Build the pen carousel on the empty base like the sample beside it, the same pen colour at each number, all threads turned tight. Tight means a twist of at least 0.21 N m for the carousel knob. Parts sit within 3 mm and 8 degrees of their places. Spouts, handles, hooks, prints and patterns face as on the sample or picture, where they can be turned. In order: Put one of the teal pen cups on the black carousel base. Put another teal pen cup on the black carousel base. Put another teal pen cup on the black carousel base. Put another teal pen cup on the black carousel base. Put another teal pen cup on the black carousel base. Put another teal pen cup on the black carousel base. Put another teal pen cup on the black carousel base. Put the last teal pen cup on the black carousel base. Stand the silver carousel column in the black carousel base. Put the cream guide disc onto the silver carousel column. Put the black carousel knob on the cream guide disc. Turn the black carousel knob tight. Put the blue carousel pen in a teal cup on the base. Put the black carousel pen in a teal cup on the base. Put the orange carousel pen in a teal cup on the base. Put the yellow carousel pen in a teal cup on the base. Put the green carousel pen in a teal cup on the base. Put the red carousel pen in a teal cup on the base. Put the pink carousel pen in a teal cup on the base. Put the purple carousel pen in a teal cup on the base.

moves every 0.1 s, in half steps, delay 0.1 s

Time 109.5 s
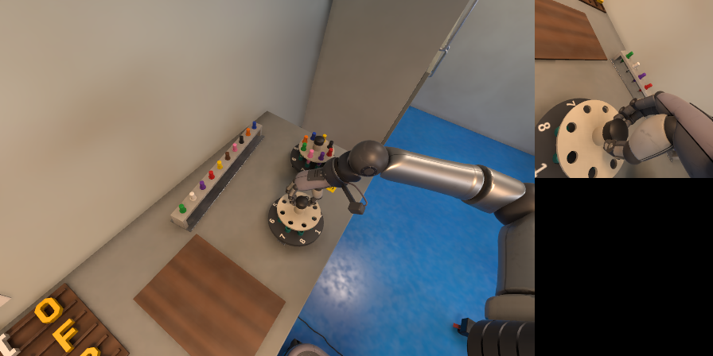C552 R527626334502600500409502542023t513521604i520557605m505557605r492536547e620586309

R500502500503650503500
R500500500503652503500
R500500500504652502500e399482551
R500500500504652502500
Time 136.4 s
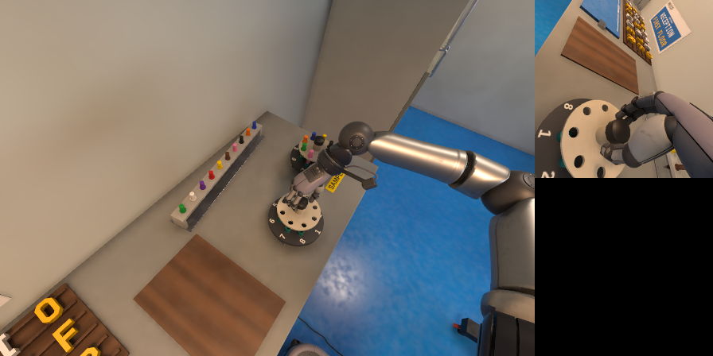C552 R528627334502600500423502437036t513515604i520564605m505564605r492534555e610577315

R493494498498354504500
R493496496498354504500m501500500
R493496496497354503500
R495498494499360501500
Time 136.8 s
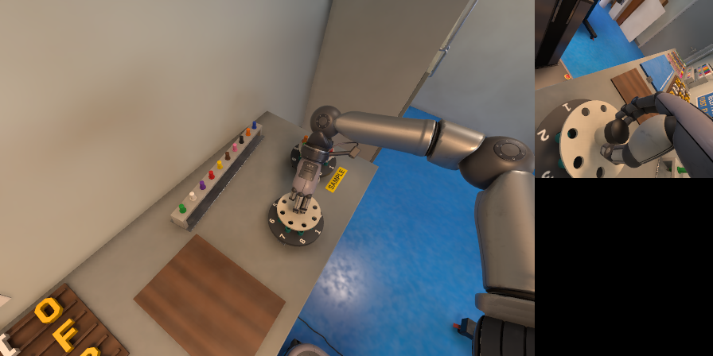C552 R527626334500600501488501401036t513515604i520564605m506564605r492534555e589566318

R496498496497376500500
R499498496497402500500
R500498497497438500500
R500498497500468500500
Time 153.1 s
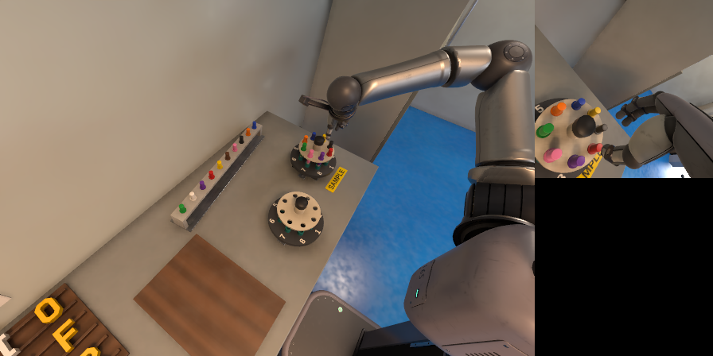C552 R554614393500600500554501584037t512514604i520564605m505564605r492534555e614550371

B506468500
B503480501
hold
hold
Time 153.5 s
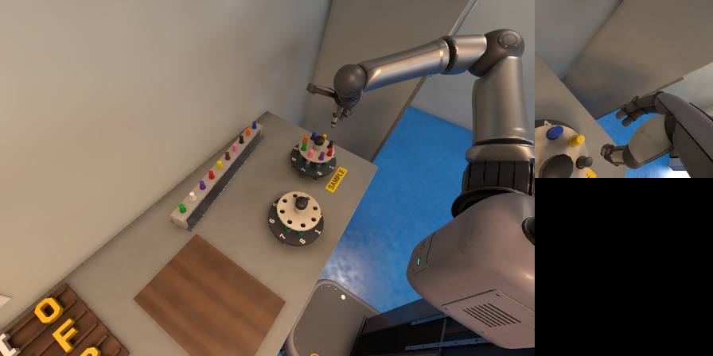C552 R558614402500600500554501584037t512514604i520564605m505564605r492534555e618550380

hold
hold
hold
hold
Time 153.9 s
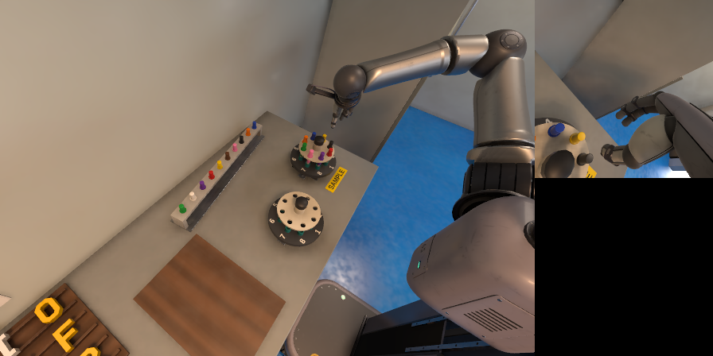C552 R558614401500600500554500584037t512514604i520564605m505564605r492534555e618550380

hold
hold
R487492501500496500500t501504500i500495500m500495500
R471488508500488500500
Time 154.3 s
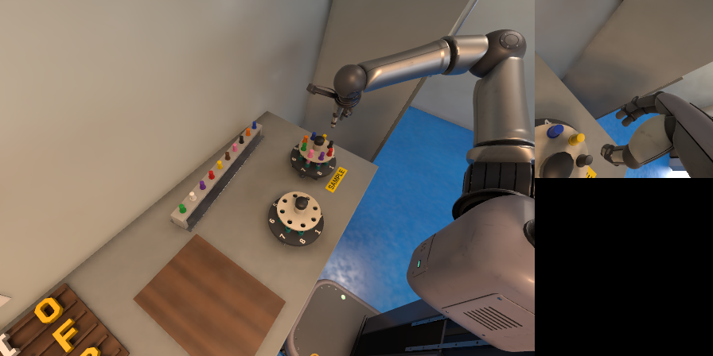C552 R557614401500600500554500584035t512515604i520563605m505563605r492534555e618550380

R437494521500476500500t501504500m500495500
R403504531500464500500t500503500i500498500
R376518540500454500500t500504500i499498500m500497499e408504499
R359528545500448500500t500501500i500499500m501500500e398516500
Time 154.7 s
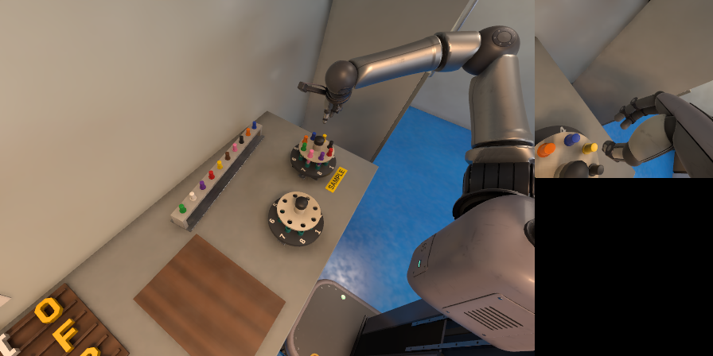C552 R546614405500600499541501591026t513520604i520559605m505558605r492534555e609549379

R351534546501446501500t500505499i499497499m500497499e395528500
R350536548501444501500t501512497i499494498m500494498r500500498e394536495
R350538548501444501500t500499501i500501501m500501501r499500500e396544491
R350538548501442501500i501503501m500503501r500500501e394554487
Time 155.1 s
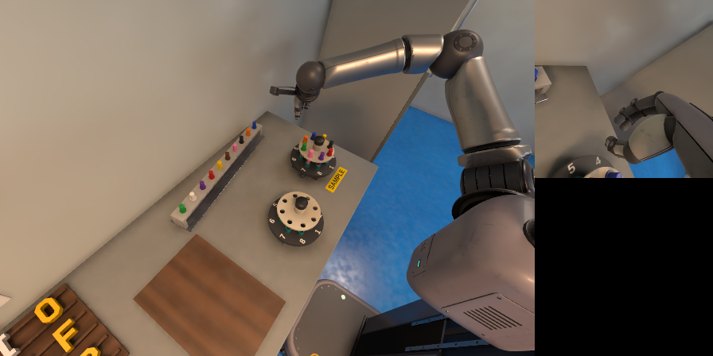C552 R523619413501600499513501599015t513527603i519555604m505554604r492534554e592553379

R351542546501444501500r500500501e393566482
R357544546501446501500e393578477
R380544539501452501500t500499500e410580477
R409540528501462501500
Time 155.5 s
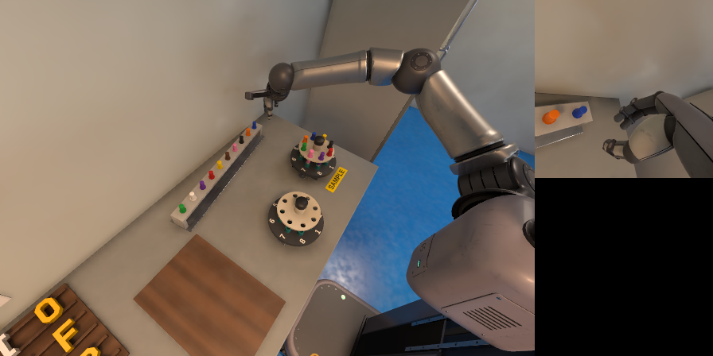C552 R501626420501600499485501599025t513520605i520558605m505558605r492534556e576564376

R446528515501476504500
R473516506
R490506501501494501500
hold
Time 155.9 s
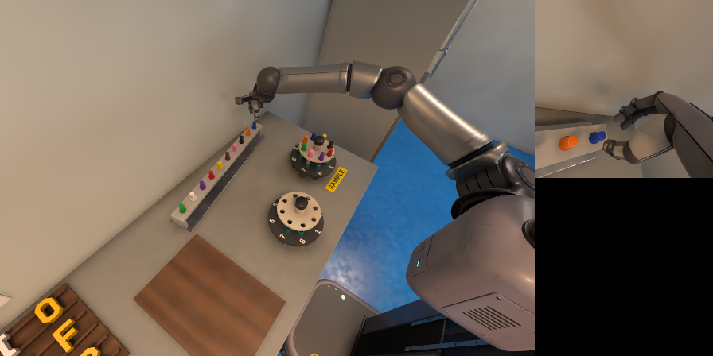C552 R495630423500600499475501597025t513520605i520558605m505558605r492534556e571570374

hold
hold
R501510499
R503522497
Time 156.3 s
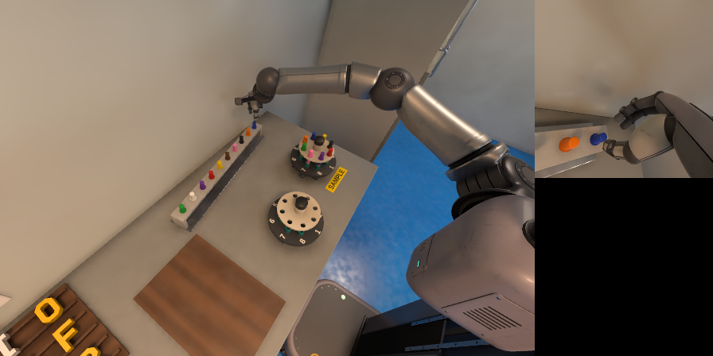C552 R494630423500600500474500597025t513520605i520558605m505558605r492534556e570570374

R503536497
R503540497
R503538497
R503530497
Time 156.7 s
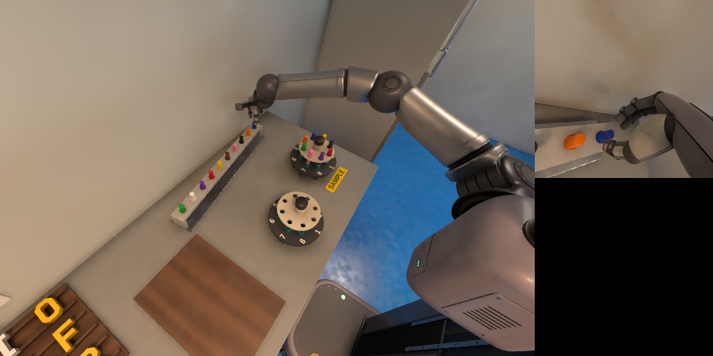C552 R495637423500600500474501597025t513520605i520558605m505558605r492534556e570573374

R500518497
R500508497
hold
hold
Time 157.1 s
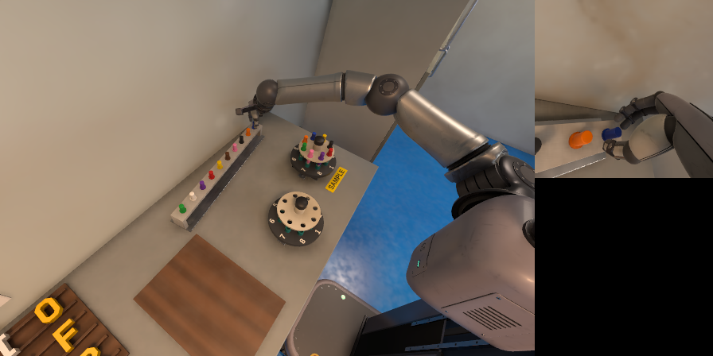C552 R495639423500600500474500597025t513520605i520558605m505558605r492534556e570574374

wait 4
R500496494
hold
hold
hold
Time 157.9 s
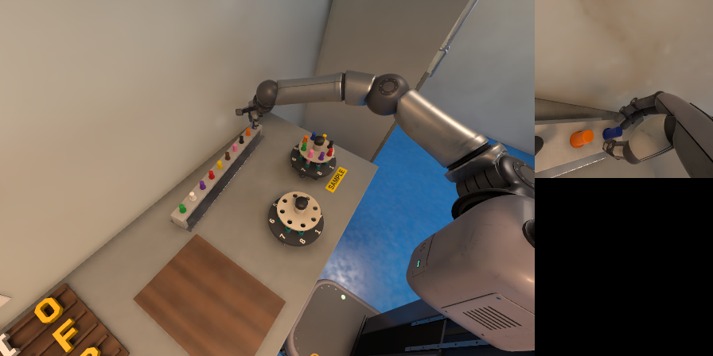C552 R495639422500600500474500597025t513520605i520558605m505558605r492534556e570574374

hold
R501500499t500506500i500496500m500495500
hold
Ri500495500m500495500
R500500497t500505500i500495500m500495500
Rt500505500i500495500m500495500
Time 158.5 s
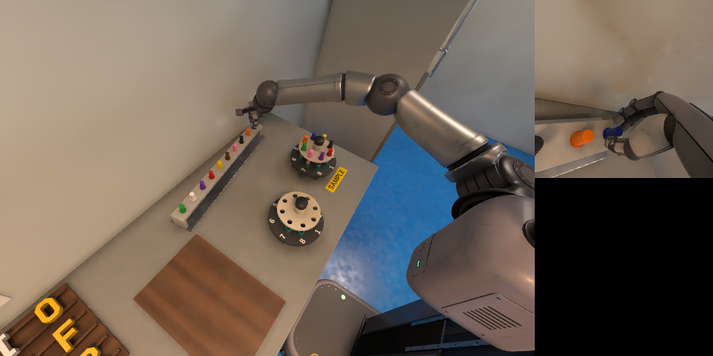C552 R495639423500600500474500597015t513526605i520554605m505553605r492534556e570574374

Rt500505500i500495500m500495500
R500498497t500505500i500495500m500495500
R500494497t500500499i500495500m500500499
R500478497t500503499i499499500m500498499
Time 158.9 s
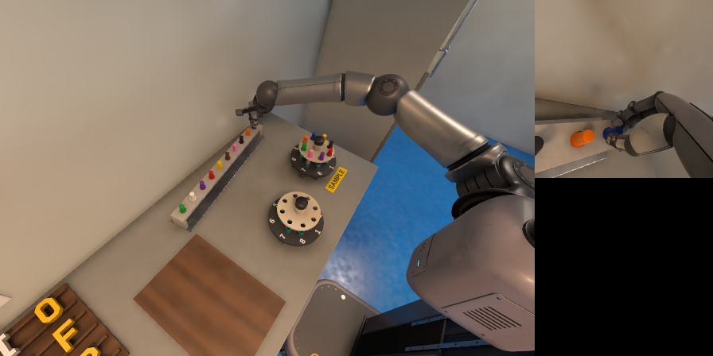C552 R495639423500600500474500597007t513529605i521548606m505549606r492534556e569574374

R500456497t500508497i499498499m500496498r500500499
R502428496t501511497m500495498r500500497
R505412490500498500500t500508498m500496499
R514412468500492500500i499497499e539442510
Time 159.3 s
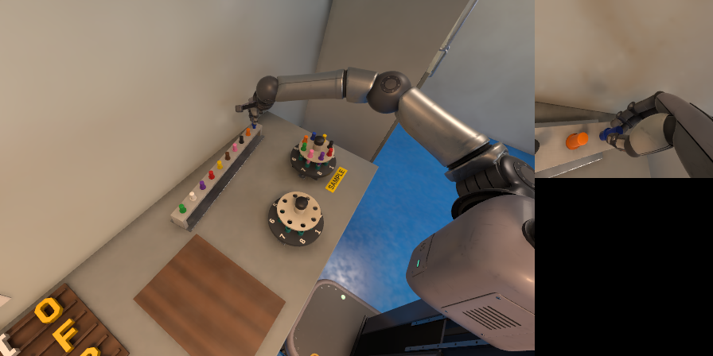C552 R495633422500600500474500597006t513530604i520548606m505549605r492534554e571570374

R525422439500486500500r500500498e559432516
R537438405500480500500r500500498e576428519
R548452378500476500500
R554468362500474500500m499495498r500501498
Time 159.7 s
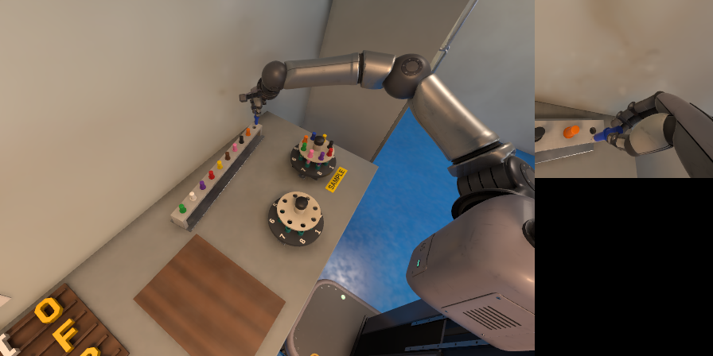C552 R498622414500600500467500594006t513530605i520549606m506549606r492534551e580559376

R555478355500474500500t500508497i499496498
R557484350500474500500t500509497m500494497r500501498e565454502
R558486352499474499500r500501498e555462500
R558488352499472499500e548468499
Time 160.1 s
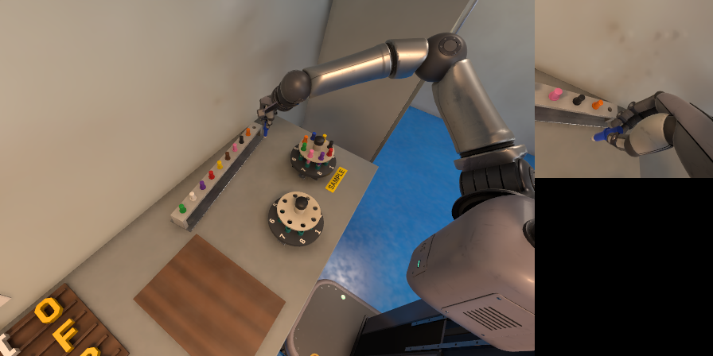C552 R506618392500600500454500589005t513530604i520548605m505548606r492535549e591551377

R557488350499472499500m500495498r500501498e538468494
R557490350499472499500e529470490
R556490352499474499500e520470486
R555494355499474499500
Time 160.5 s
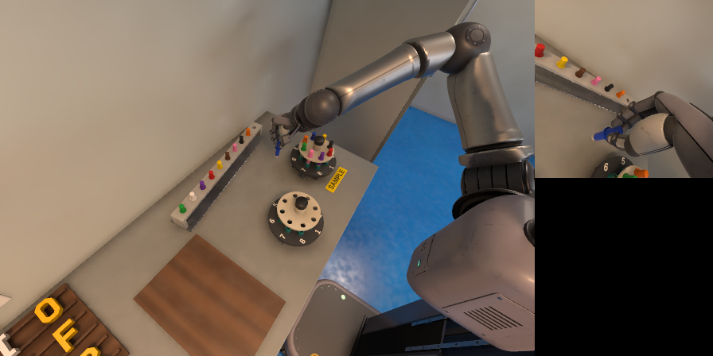C552 R516616367500600500440500580006t513530604i520548605m506549606r492536547e596546376

R554498362500474500500
R545506381500478500500
R537512408499482499500
R523510443
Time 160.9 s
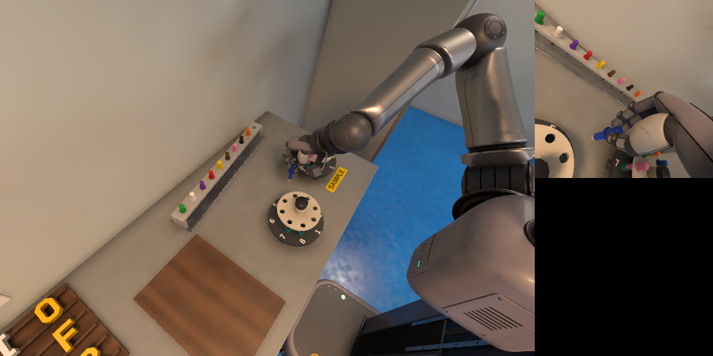C552 R523616350500600500432499573006t513530604i520548605m506549606r492536547e596542372

Rt499506498i500498499m499496498
Rr500500501
Rr500499502
R500500497
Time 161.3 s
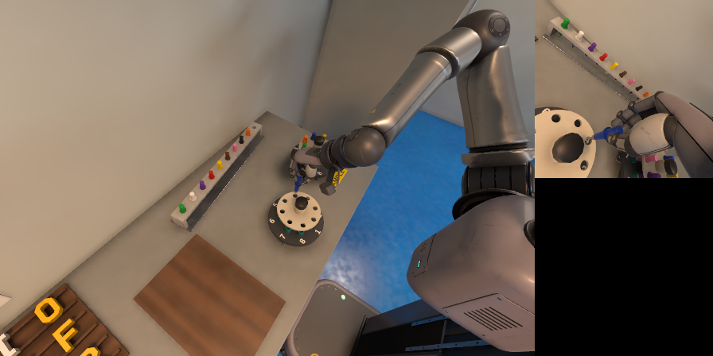C552 R525617345500600500429501571006t513530604i520548605m505549606r492536548e595541372

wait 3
R499500499t500507498
R497502500
Ri499497500m500495498
hold
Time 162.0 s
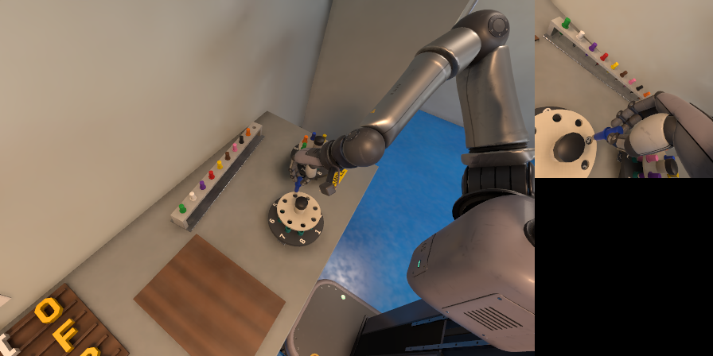C552 R525618345500600499429501571006t513530604i520548605m505549606r492535549e595541372

Rt500508498
Rr500501499
R500498497
hold
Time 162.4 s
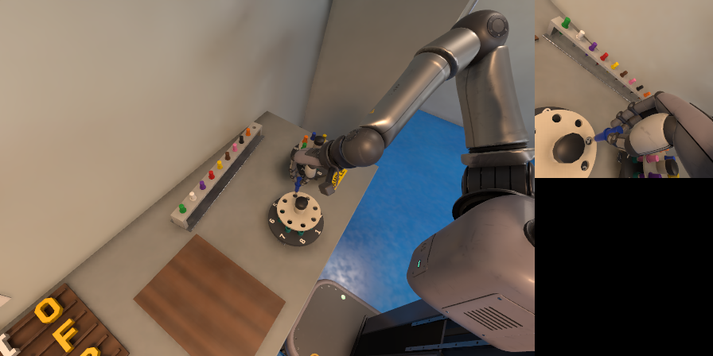C552 R525618345500600499429501571006t513530605i520548606m505549606r492536548e595541372

R500502497501500501500
R502508496503500503500
R503518494504500504500
R502530496
R500540497e477520505
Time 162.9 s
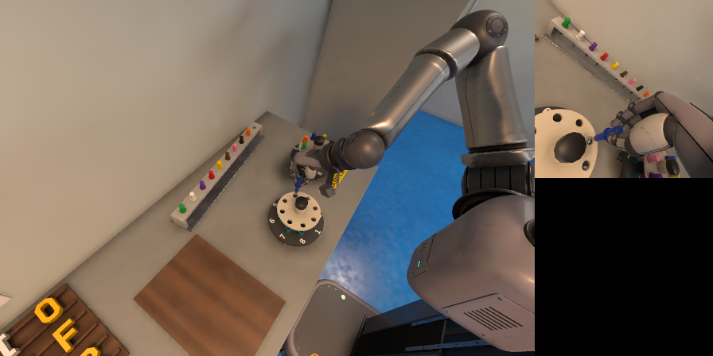C552 R525619344499600501429499571006t513530605i520548606m505549606r492536548e593542371

R500550497
R500552497
R500548497
R500536497
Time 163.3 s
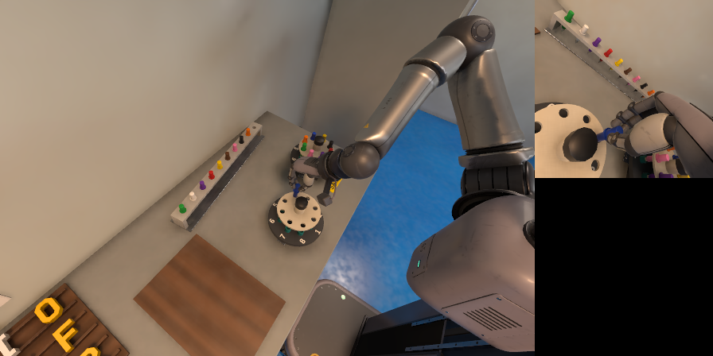C552 R525627344498600501429498571006t513530605i520548606m505549606r492536548e589545372

hold
hold
hold
hold
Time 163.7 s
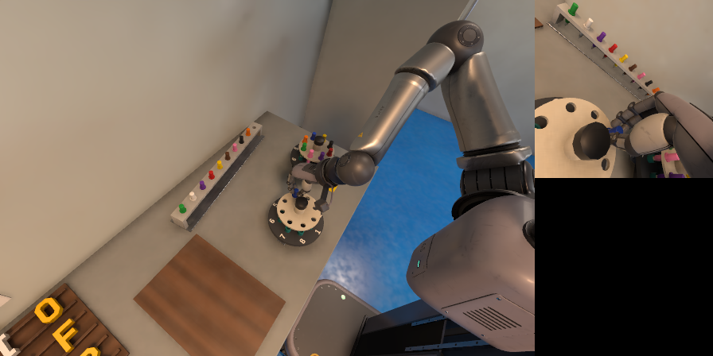C552 R525630344498600501429498571006t513530605i520548606m505549606r492536548e588546372

hold
hold
R499500499t499504499i500498499m500497499
Rt500499500i500499500m500499500
R499502499t500499500i500502500m500502500
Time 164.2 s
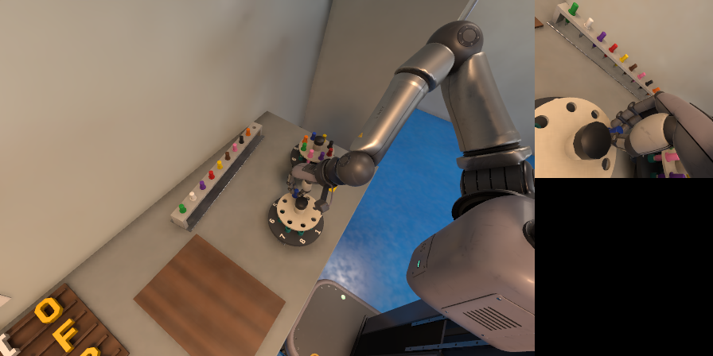C552 R525630344498600501429498571007t513529605i520548606m505549606r492536548e588546372

R499498499t500498500i500503500m500503500
R499484499t500497500i500505500m500504500
R497470503t500496500i500505500m500504500r500499502
R484466521500498500500i500503500r500499504
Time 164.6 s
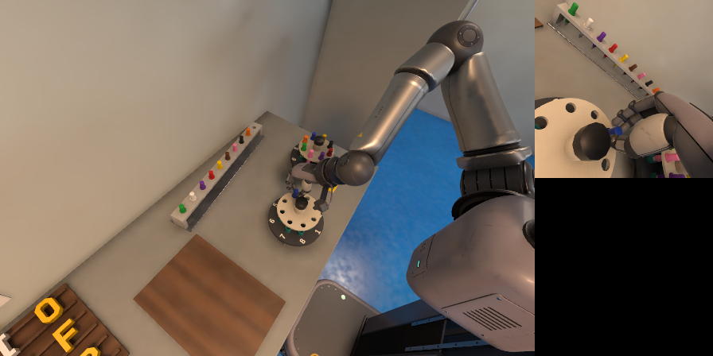C552 R525629344498600501429498571014t513526605i520553606m505553606r492536548e588546372

R467470547500496500500r500498505
R447480578499494499500r500499504
R429488602499492499500r500499504e518526525
R418496618499490499500e506532524
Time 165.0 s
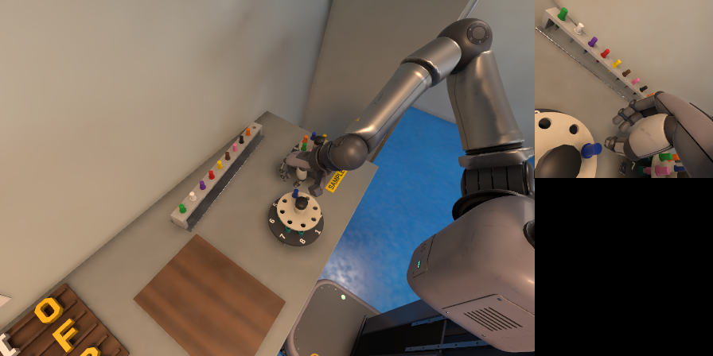C552 R518625354499600500428499569017t513524605i520554606m505554606r492534554e592546374

R413500626500488500500e494536522
R412502629500488500500e483536516
R412504629501490501500e473538512
R412506629501490501500e462544509
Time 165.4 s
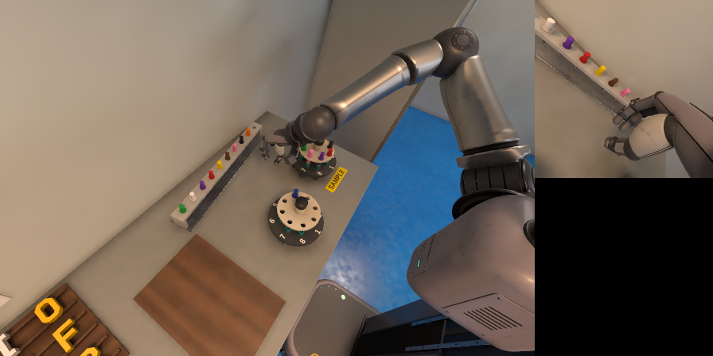C552 R505626373500600499424500565017t513524605i520554606m505554606r492534555e590552377

R411506627501490501500e452550504
R413510626500488500500e443558501
R416512620500488500500e436566497
R429518602e439566494
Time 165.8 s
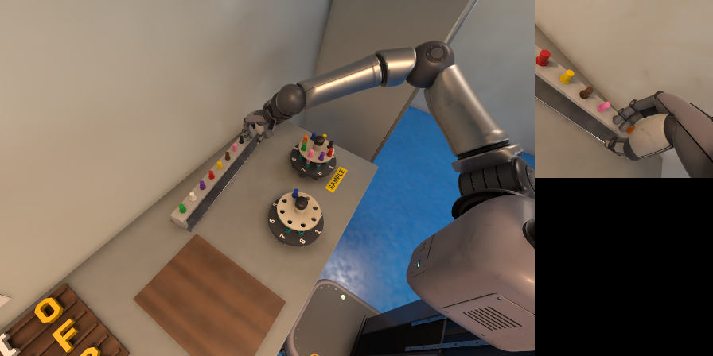C552 R492627393500600499420501560017t513524605i520554606m505554606r492534555e582560378

R445520576501494501500
R467516544501496501500
R484510521
R494502505
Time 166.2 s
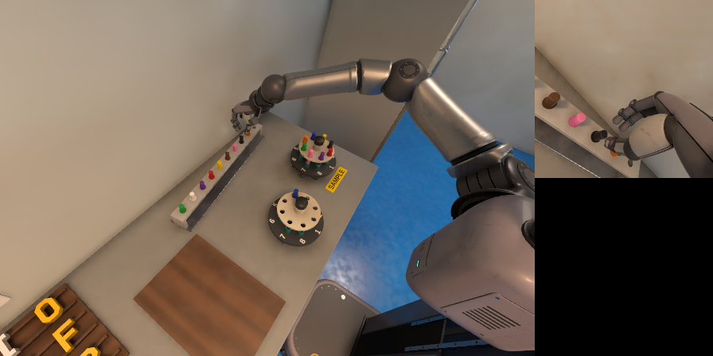C552 R485630403500600499418501558017t513524605i520554606m505554606r492534555e576567377

hold
hold
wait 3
R500494497
hold
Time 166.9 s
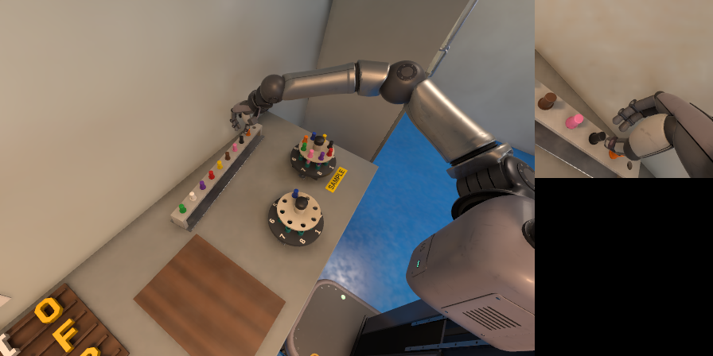C552 R485630403500600499418500558017t513524605i520554606m505554606r492534555e576568377

hold
hold
R502498496
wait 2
R502512496t500497500i500503500m500503500
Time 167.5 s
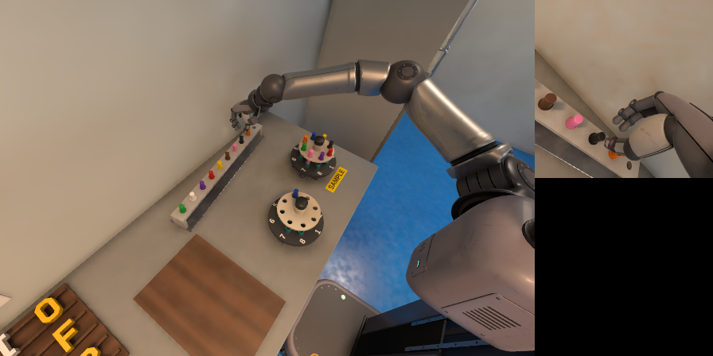C552 R485630403500600499418500558017t513524605i520554606m505554606r492534555e576567377

R502524496t500496500i500504500m500504500
R500538494
R499542496
R500538497
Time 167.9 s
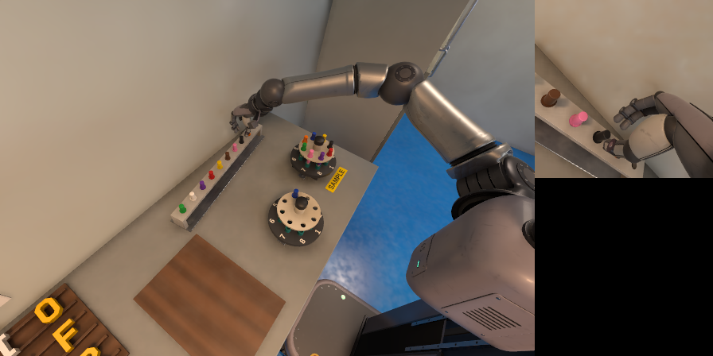C552 R485635403500600499418500558025t512521605i520558606m505558606r492534555e575569377

R500532497
hold
hold
hold
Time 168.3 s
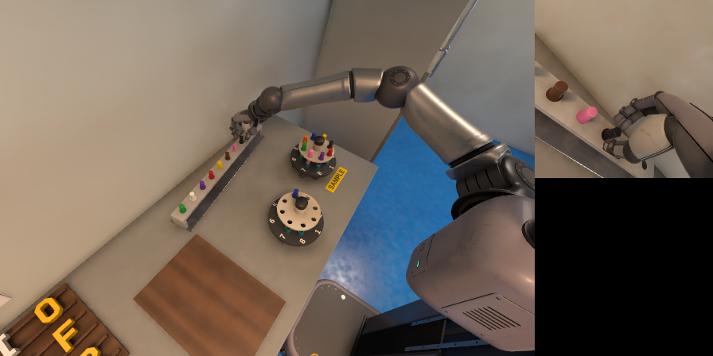C552 R485639403500600499418500558025t512521605i520558606m505558606r492534555e574571377

hold
hold
R500502497t500508500i500494500m500494500
R501504499
Rt500507499i500494499m500493499
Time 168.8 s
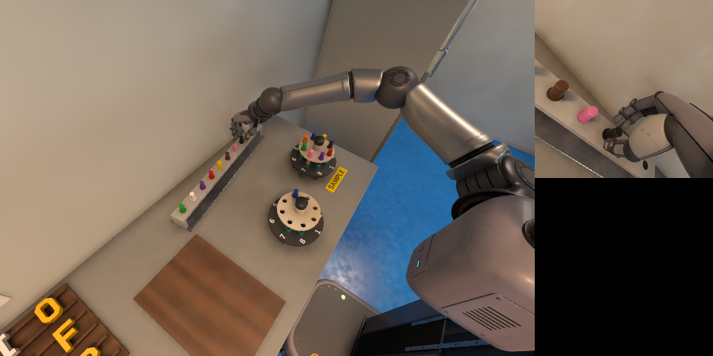C552 R485639403500600499418500558016t512526605i520554606m505554606r492534555e574571377

Rt500507499i500494499m500493499
Ri500495500m500494500
Rt500501500m500497500
Rt500499500i500497500m500500499
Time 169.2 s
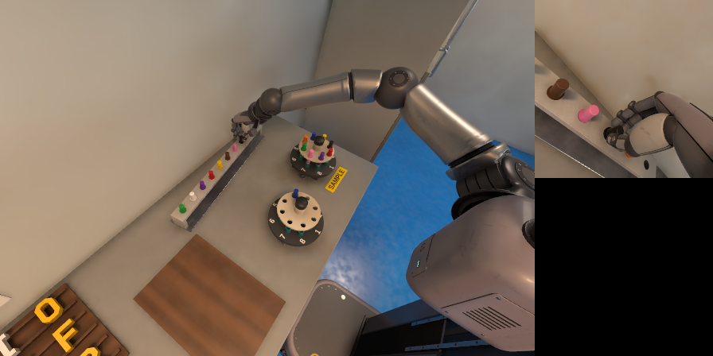C552 R485640403500600499418500558007t513529605i520549606m505549606r492534555e574571377

R500494497t500505498i499499499m500497498
R502476496t501511497i499498499m500495498r500500498
R502450496t501509497i499499499m500496499
R504418493500504500500t500506498r500500497e517462501
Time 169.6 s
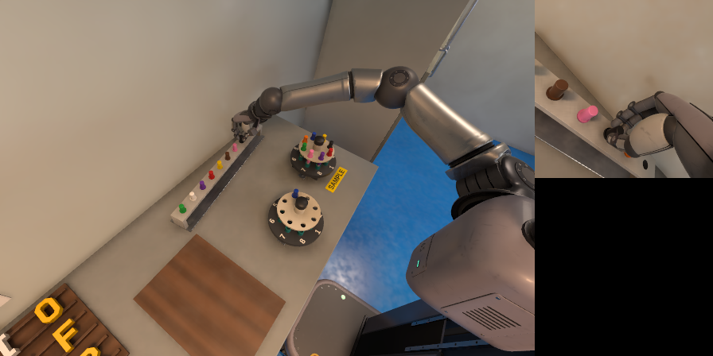C552 R485636403500600500418500558006t513531604i520549605m505549606r492534554e575570377

R509394486500510500500e521450499
R527388464500520500500r500500498e534428495
R546396438500528500500r500500498e545416493
R569418410501536499500e556410489
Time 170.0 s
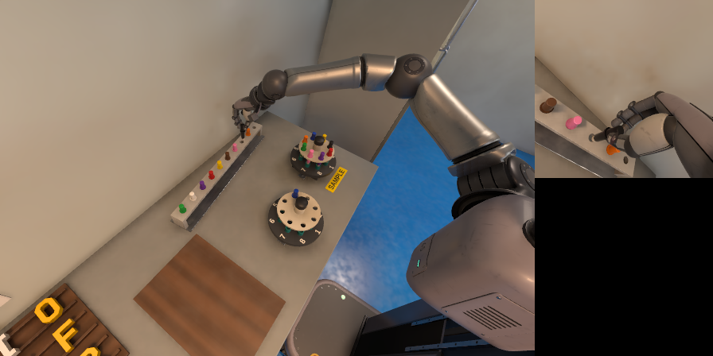C552 R489620398500600499425500566006t513530604i520549605m505549606r492534551e579560376

R584440391501540499500
R594462378501542499500t500507498i500497499m500496498r500501498
R599476374500544500500t500508498m500495498
R602484372500544500500i499496499r500501498e538438473
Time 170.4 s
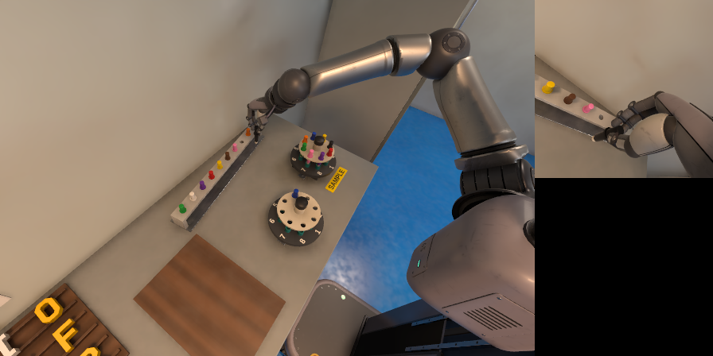C552 R501614382500600500438500579006t513530604i520549605m505549606r492535549e587547373

R602488372499544499500e528446468
R602490372499542499500i499497499r500501499e519450465
R600490370500542497500r500501499e510450458
R602492369500544497500e500452453
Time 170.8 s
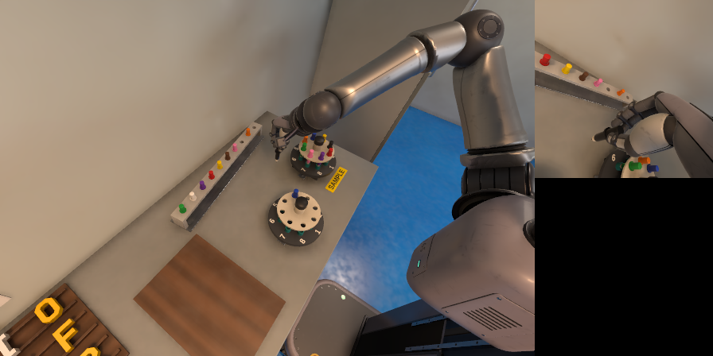C552 R516612363499600499458500591006t513530604i520549605m505549606r492536548e591539368

R602496369500544497500e492454447
R600506373500542497500e481458444
R596516380501540499500e471464442
R577530403501534499500
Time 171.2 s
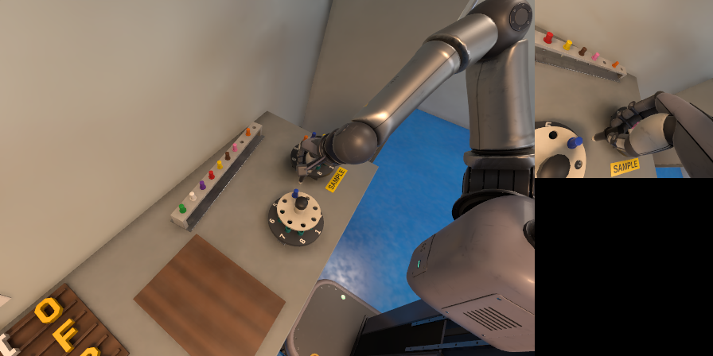C552 R531612344499600500479500598006t513530604i520549605m505549606r492536547e590532360

R555538430499528499500
R531532460499518499500
hold
hold
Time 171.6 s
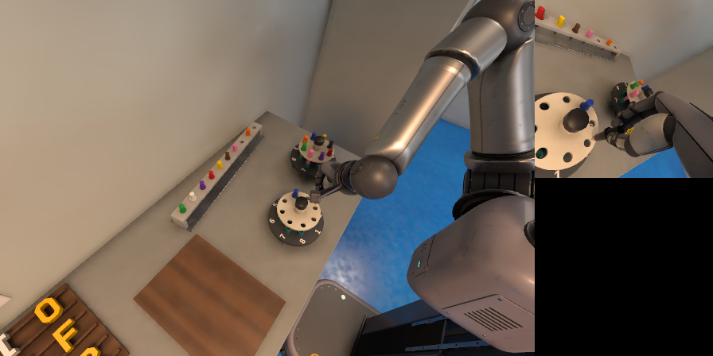C552 R538617335500600500491500600006t513530604i520549605m505549606r492536547e584531355

hold
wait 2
R499500499
hold
R499502499
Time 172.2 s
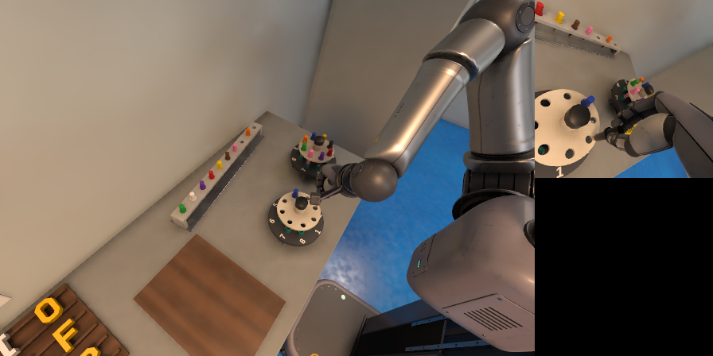C552 R538618335500600500491500600006t513530604i520549605m505549606r492536547e584531355

R497502500
hold
hold
hold
Rt499508497
